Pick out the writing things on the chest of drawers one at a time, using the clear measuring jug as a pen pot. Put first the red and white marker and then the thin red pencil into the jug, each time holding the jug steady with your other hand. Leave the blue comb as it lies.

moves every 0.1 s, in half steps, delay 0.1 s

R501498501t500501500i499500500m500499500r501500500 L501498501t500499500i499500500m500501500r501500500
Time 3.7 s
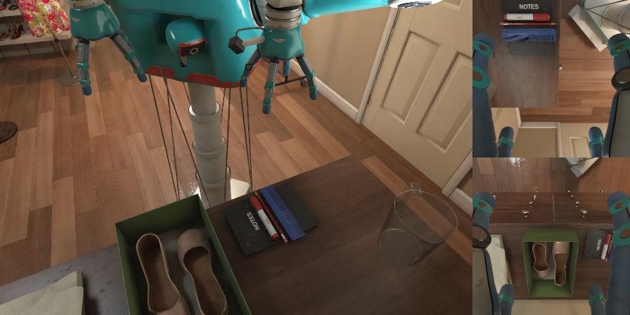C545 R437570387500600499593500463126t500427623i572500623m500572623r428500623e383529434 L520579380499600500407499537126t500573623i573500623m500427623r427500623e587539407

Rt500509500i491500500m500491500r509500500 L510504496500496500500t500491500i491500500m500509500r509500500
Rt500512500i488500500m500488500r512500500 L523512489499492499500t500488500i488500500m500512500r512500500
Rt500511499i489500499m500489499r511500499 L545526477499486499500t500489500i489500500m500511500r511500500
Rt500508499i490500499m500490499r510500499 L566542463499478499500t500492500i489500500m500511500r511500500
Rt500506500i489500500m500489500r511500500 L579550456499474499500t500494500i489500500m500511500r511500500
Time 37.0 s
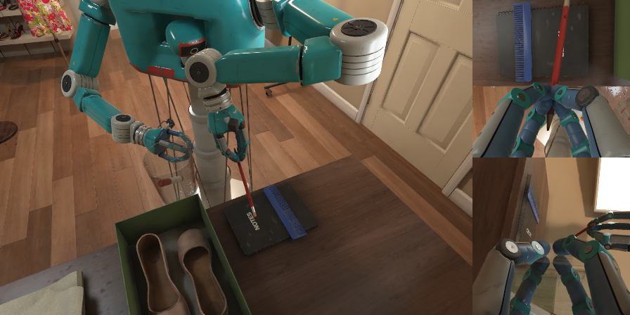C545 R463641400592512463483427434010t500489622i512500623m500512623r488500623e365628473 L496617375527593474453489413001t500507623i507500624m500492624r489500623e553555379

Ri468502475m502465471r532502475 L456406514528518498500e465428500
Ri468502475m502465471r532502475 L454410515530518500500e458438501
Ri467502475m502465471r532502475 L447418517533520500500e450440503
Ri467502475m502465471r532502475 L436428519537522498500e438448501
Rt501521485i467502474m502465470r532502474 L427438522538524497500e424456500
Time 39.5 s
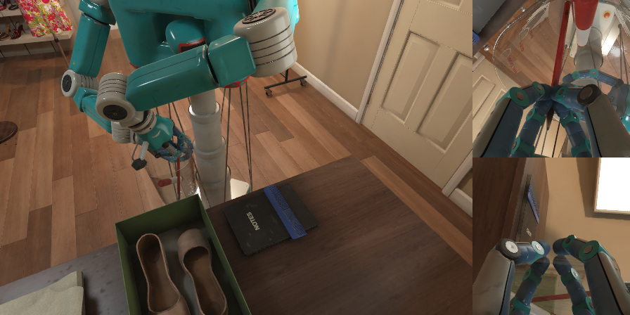C545 R463641400592512463483427434010t500489622i512500623m500512623r488500623e365628473 L460623383530591528421540454001t500507622i507500623m500492624r489500623e514554376

Rt501521485i467502474m502465470r532502475 Lt500499499i496500498r505500498
Rt501521485i467502474m502465470r532503475 Lt500504500i502500500m500502498r501500499
Rt501521485i467502474m502465470r532503475 Lt500511501i511500501m500494499r495500500
Rt501521486i467502474m502465470r532503475 Lt500513500i515500500m500489499r492500500
Rt501521486i467502474m502465470r532503475 Lt500510500i512500500m500489499r493500500
Rt501521486i467502474m502465470r532503475 Lt500504500m500493500
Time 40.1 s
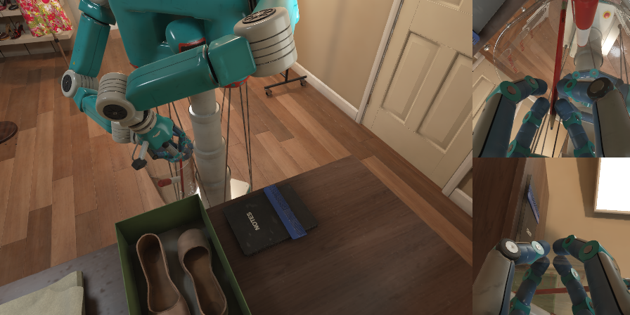C545 R463641400592512463483427434010t500489622i512500623m500512623r488500623e365628473 L460623383530591528421540454019t500519622i517500623m500486623r484500623e514554376

Rt501521485i467502474m502465470r532503475 L500496503i502500500
Rt501521485i467502474m502465470r532503475 L501490504t500499501
Rt501521485i467502474m502465470r532503475 L500482506i499500500
Rt501521486i467502474m502465470r532503475 L496470507499500501500
Rt501521486i467503474m502465470r532503475 L487460507494502505500t500499500i499500500
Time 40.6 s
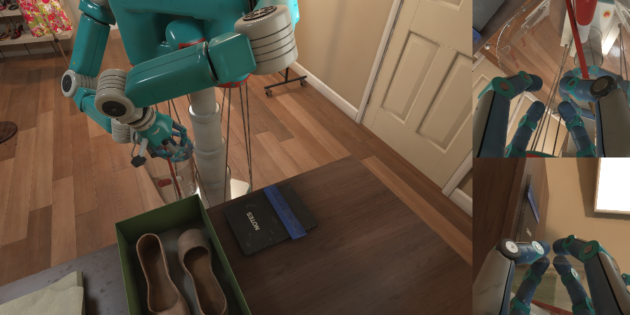C545 R463641400592512463483427434010t500489622i512500623m500512623r488500623e365628473 L460621383530591527421540454025t500520623i521500623m500482623r481500623e514553376

Rt501521486i467503474m502465470r532503475 L470458506487502509500i499500500
Rt501521485i467503474m503465470r532503475 L455464504478504515500
Rt501521485i467503474m503465470r532503475 L439478499470508520500t500499500i499500500
Rt501521486i467503474m503465470r532503475 L434492496467508523500
Rt501521486i467503474m503465470r532503475 L445498497472506520500
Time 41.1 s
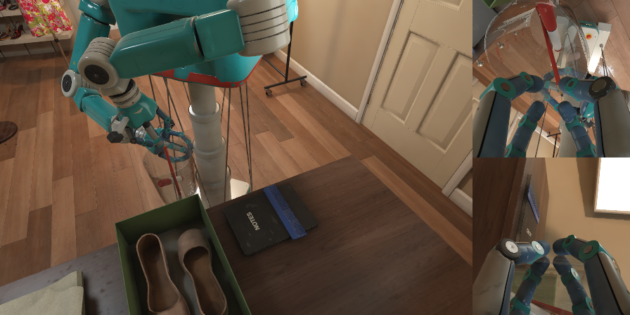C545 R463641400592512463483427434010t500489622i512500623m500512623r488500623e365628473 L447613383517598506414517452024t500519623i519500623m500482623r481500623e509545378

Rt501521486i467503474m503465470r532503475 L466498499481504515500
Rt501521485i467503474m503465470r532503475 L486498500
Rt501521485i467503474m503465470r532503475
Rt501521486i467503474m503465470r532503475
Rt501521486i467503474m503465470r532503475
Rt501521486i467503474m503465470r532503476 L501500501500498500500
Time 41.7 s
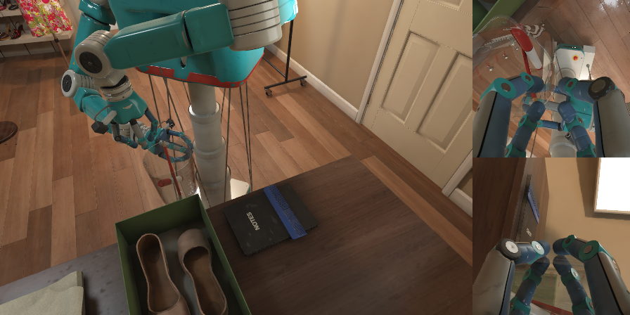C545 R463641400592512463483427434010t500489622i512500623m500512623r488500623e365628473 L442613382510599497413508452023t500519623i519500623m500482623r481500623e507544379

Rt501521486i467503474m503465470r532503476 L500510497500492500500
Rt501521486i467503474m503465470r532503476 L500522494500486500500
Rt501521486i467503474m503465470r532503475 L499534493500484500500e492514500
Rt501521486i467503474m503465470r532503475 L497538494499486501500
Rt501521486i467503474m503465470r532503475 L499534499
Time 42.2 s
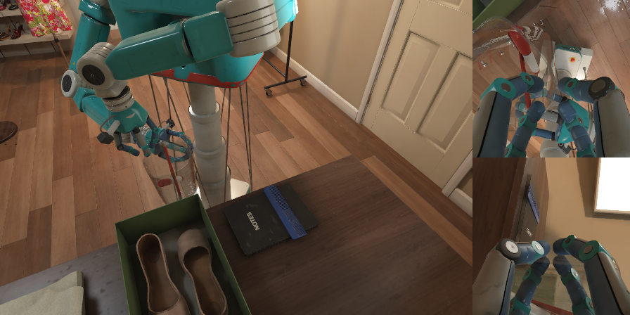C545 R463641400592512463483427434010t500489622i512500623m500512623r488500623e365628473 L442619380511599498418508444023t500519623i519500623m500482623r481500623e506547379

Rt501521486i467503474m503465470r532503475 L501528501
Rt501521486i467503474m503465470r532503475 L501520501
Rt501521486i467503474m503465470r532503475 L501512501
Rt501521486i467503474m503465470r532503475
Rt501521486i467503474m503465470r532503476
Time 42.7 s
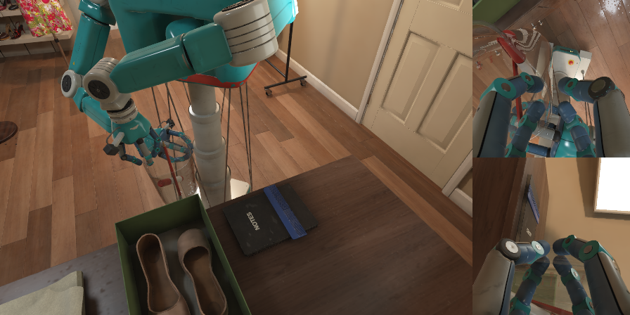C545 R463641400592512463483427434010t500489622i512500623m500512623r488500623e365628473 L441626380510599498419507442023t500519623i519500623m500482623r481500623e505550378

Rt501521486i467503474m503465470r532503476
Rt501521486i467503474m503465470r532503475
Rt501521486i467503474m503465470r532503475 Lt500495500i494500500m500504501r505500500
Rt501521486i467503474m503465470r532503475
Rt501521486i467503474m503465470r532503475 Lt500495500i494500500m500505500r505500500
Rt501521486i467503474m503465470r532503475 Lt500495500i494500500m500506500r505500500
Rt501521486i467503474m503465470r532503476 Lt500495500i494500500m500506500r505500500
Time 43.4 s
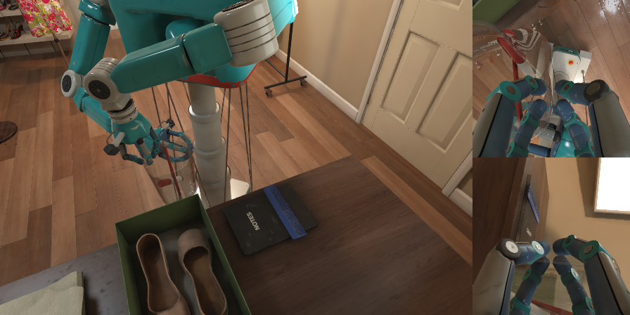C545 R463641400592512463483427434010t500489622i512500623m500512623r488500623e365628473 L442626380510599498419507442015t500514623i514500624m500485624r485500623e505550378

Rt501521486i467503474m503465470r532503476 Lt500495500i494500500m500506500r505500500
Rt501521486i467503474m503465470r532503475 L500498503t500495500i493500499m500506499r506500500
Rt501521485i467503474m503465470r532503475 Lt500501500i498500499r506500500
Rt501521486i467503474m503465470r532503476 Lt500493496i488500493m500511494r510500494
Rt501521486i467503474m503465470r532503476 Lt500483489i475500483m500523484r522500484
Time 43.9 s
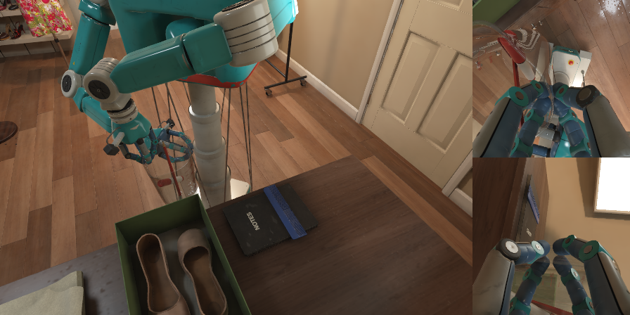C545 R463641400592512463483427434010t500489622i512500623m500512623r488500623e365628473 L441626380510599498419507442006t500510624i510500625m500490624r490500625e505550378

Rt501521486i467503474m503465470r532503476 Lt500476482i466500471m500533472r531500472
Rt501521486i467503474m503465470r532503475 Lt500477482i466500470m500533471r532500472
Rt501521486i467503474m503465470r532503475 Li467500471m500532472r531500473
Rt501521486i467503474m503465470r532503475 Lt500478484
Rt501521486i467503474m503465470r532503475
Rt501521486i467503474m503465470r532503475
Rt501521486i467503474m503465470r532503475
Rt501514491i477502485m502475482r522502485
Rt500503498i494501497m501493497r506501497
Rt500499500i501500500m500501500r499500500
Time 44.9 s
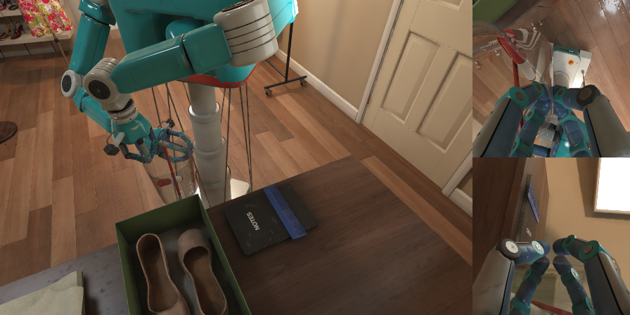C545 R463641400592512463483427434010t500489622i512500623m500512623r488500623e365628473 L441626380510599498419507442001t500507622i507500623m500493623r493500623e505551378

Rt500498500i502500500m500502500r498500500
Rt500497500i503500500m500503500r497500500
Rt500495500i506500500m500505500r494500500
Rt500489500i511500499m500510499r489500499
Ri509500499m500511499r491500499
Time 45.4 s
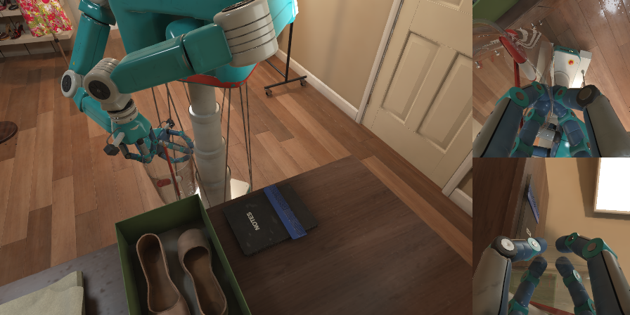C545 R463641400592512463483427434019t500484622i516500623m500516624r484500624e365628473 L441626380510599498419507442001t500507622i507500623m500493623r493500623e505551378

Rt500495501i505500500m500506500r495500500
hold
R497498503m500499501
R486496508m500499500
R467494514 L506496503
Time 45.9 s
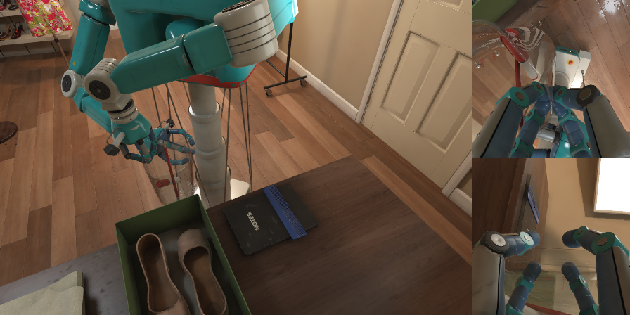C545 R463641401592512463483427434036t500476623i524500623m500525623r476500623e364628473 L441626380510599498419507442001t500507622i507500623m500493623r493500623e505551378

R445492524 L521494513500498497500
R428490532e450490549 L542492524499498496500
R414488537 L568488538499500496500
R405488539 L591486544500498494500
R405488542 L598486537499498493500
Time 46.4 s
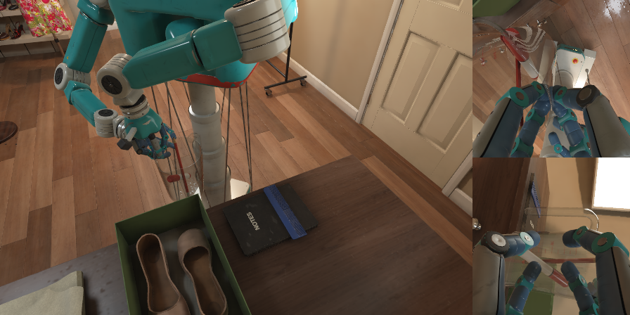C545 R447639407592512463483427434035t500476623i524500623m500524623r476500623e354626484 L450625385512599498419508442001t500507622i507500623m500493623r493500623e512548377

R414488537 L597488519500498494500
R433490527e470484547 L598492493
R458494517 L599494471500498497500
R483496508 L598494455500496497500t500479484r531500472
L596496451
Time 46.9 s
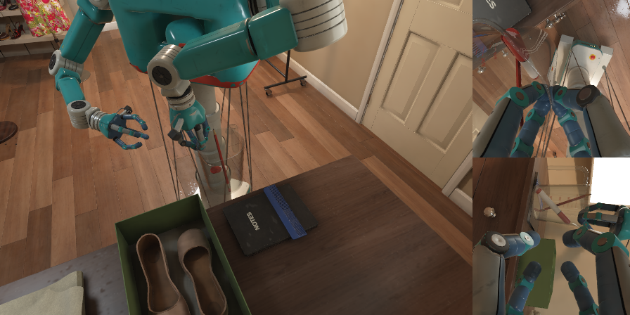C545 R427637415592512463483427434035t500476623i524500623m500524623r476500623e344623499 L476623386515599497421510440001t500507622i507500623m500493623r493500623e535544377

R500498503 L596496451500498500500e594494527
L597496448500498500500e588490533
L598496447
L598496447500496497500
L597494448
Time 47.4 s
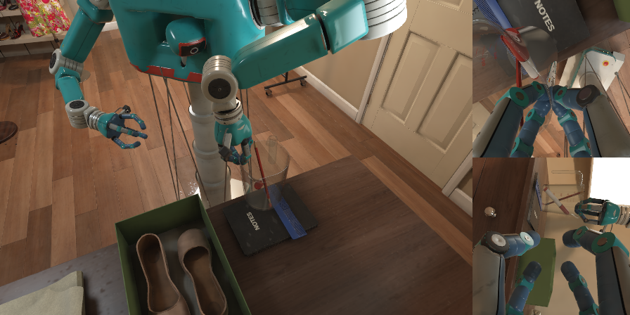C545 R426637415592512463483427434035t500476623i524500623m500524623r476500623e344622500 L503623372515599498422510438001t500507622i507500623m500493623r493500623e561542385

L595494449499498499500
L597496448499498499500
L598496447
L597496448500496500500
L595494447e527498526
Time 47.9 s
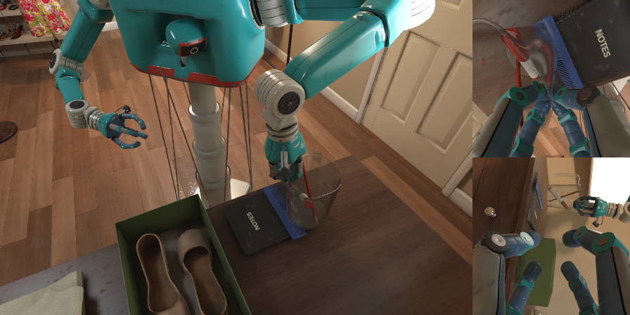C545 R426637415592512463483427434035t500476623i524500623m500524623r476500623e344622500 L532623356515599498424511436001t500507622i507500623m500493623r493500623e579543397

L595494447e519498520
L594494448499498499500e515500516
L595496449
L598496447500496500500
L595496447
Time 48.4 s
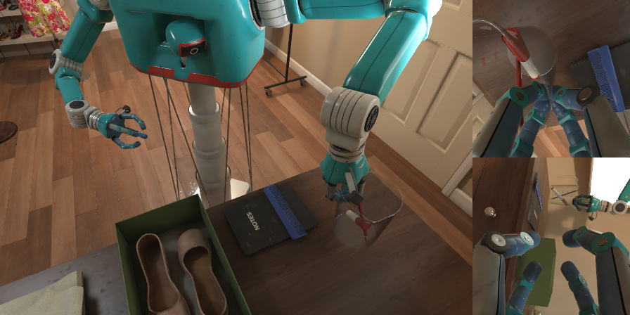C545 R426637415592512463483427434035t500476623i524500623m500524623r476500623e344623499 L555622343515599499425511434001t500507622i507500623m500493623r493500623e583543401

L591500451499498499500
L572510460
L555522471499498499500
L535532481
L523536489
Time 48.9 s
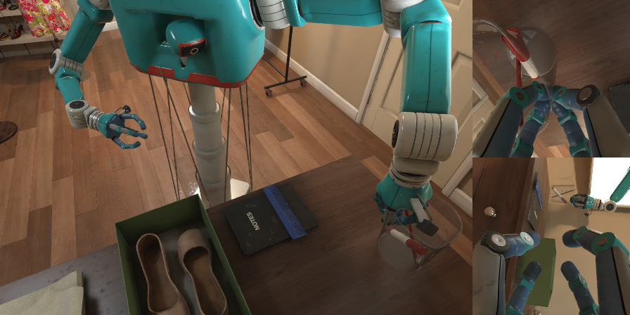C545 R426637415592512463483427434035t500476623i524500623m500524623r476500623e344623500 L576625331515599499427511433001t500507622i507500623m500493623r493500623e581548398

L511530495
L504518499
L501508501t500479485m501532472r532500471
L500504503
hold
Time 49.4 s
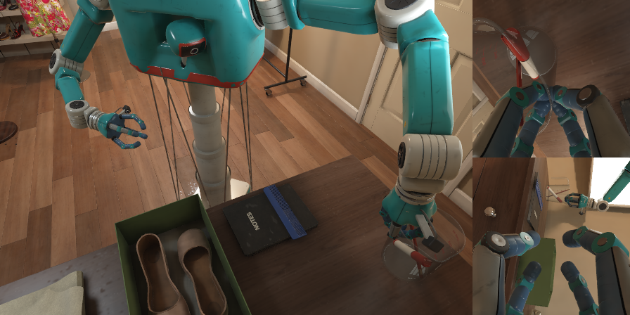C545 R426637415592512463483427434035t500476623i524500623m500524623r476500623e344623500 L580633329515599499427511432001t500507622i507500623m500493623r493500623e580552396

hold
hold
Lt500486491i477500484m501523484r523500483
Lt500497498i494500497m500506497r506500497
Lt500501500i501500500m500499500r499500500
L501502501t500502500i502500500m500498500r498500500
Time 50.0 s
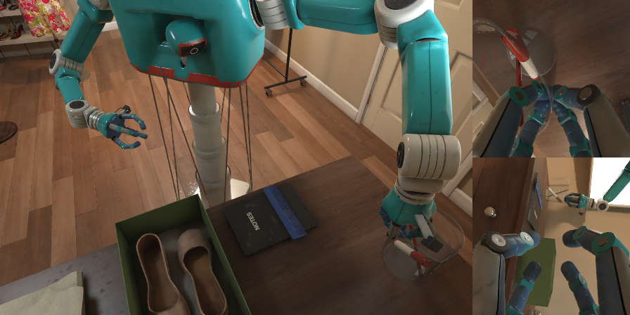C545 R426637415592512463483427434035t500476623i524500623m500524623r476500623e344623499 L580633329515599499427510432003t500508622i508500624m500492623r492500623e580552396

Lt500503499i503500499m500497499r497500499
Lt500505500i506500500m500494500r495500500
Lt500510501i511500500m500490500r490500501
Lt500509501i510500500m500489500r491500501
Lt500505501i505500500m500494500r495500500
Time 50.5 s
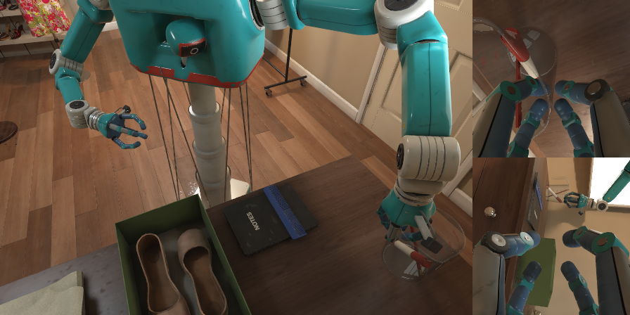C545 R426637415592512463483427434035t500476623i524500623m500524623r476500623e344623499 L580634329516599499427511432018t500516623i516500623m500484623r484500623e580552396

Lt500501500m500498500
L501494501m500501500
L501482501i499500500
L501466501
L499444501
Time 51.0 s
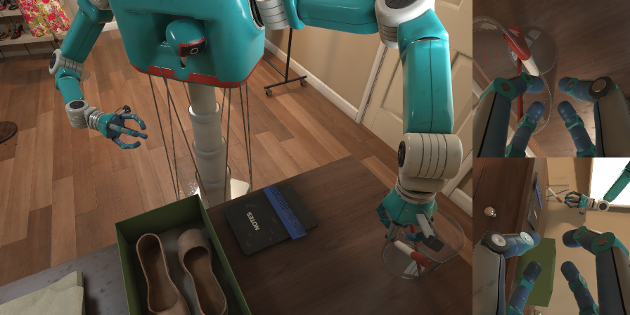C545 R426637415592512463483427434035t500476623i524500623m500524623r476500623e344623499 L580631329516599499427511432024t500519623i519500623m500481623r481500623e580552396

L496430507
L485432522
L469444543
L454462565
L444476580
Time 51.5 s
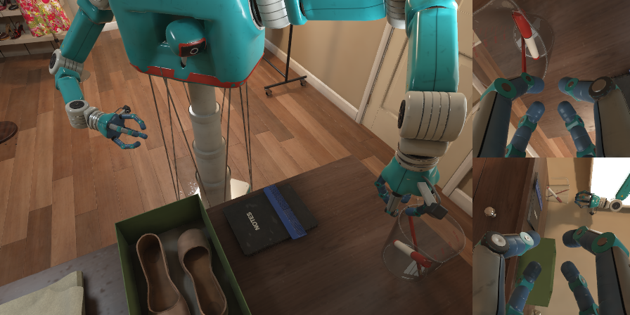C545 R426637415592512463483427434035t500476623i524500623m500524623r476500623e344623499 L575616335516599498427510432024t500519623i519500623m500481623r481500623e584545402

L442482584
L445484579
L457488559
L475492537
L488496517
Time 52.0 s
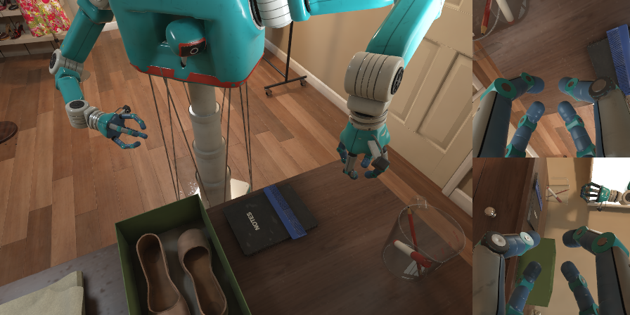C545 R426637415592512463483427434035t500476623i524500623m500524623r476500623e344623499 L561612354516599498427510432024t500519623i519500623m500481623r481500623e591541413

L497498506
hold
hold
hold
hold
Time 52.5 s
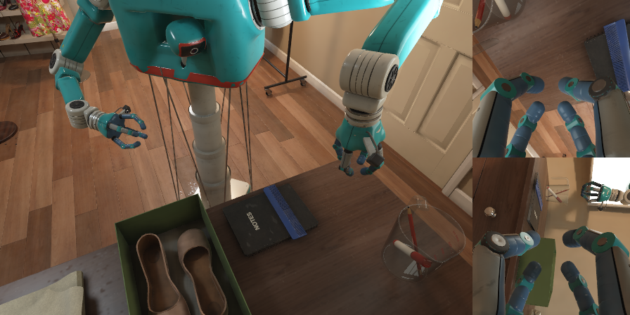C545 R426637415592512463483427434035t500476623i524500623m500524623r476500623e344623500 L561612355515599499427511432024t500519623i519500623m500481623r481500623e592541414

hold
hold
hold
hold
hold
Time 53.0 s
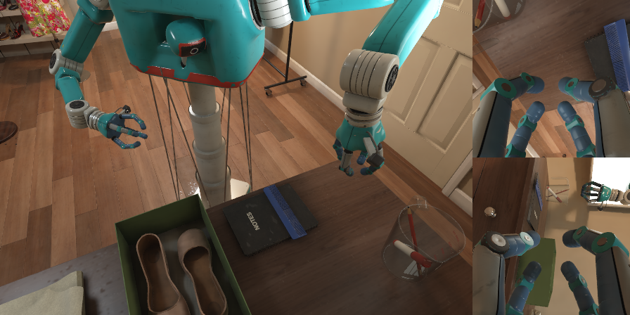C545 R426637415592512463483427434035t500476623i524500623m500524623r476500623e344623500 L561612355515599499427511432024t500519623i519500623m500481623r481500623e592541414

done
